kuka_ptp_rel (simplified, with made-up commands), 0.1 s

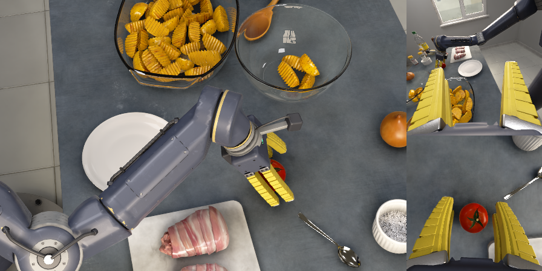R joints 49 31 -39 85 64 -101 -114, 768 -308 23, 51 -5 -86, -10 -99 0, 83. L joints 33 27 -7 121 -102 101 -66, 457 106 272, -8 -97 -21, -99 10 -6, 110. Camera 536 -906 1076, 8 56 -83, 99 -15 -1

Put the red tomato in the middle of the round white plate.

R: GRIP(50.6)
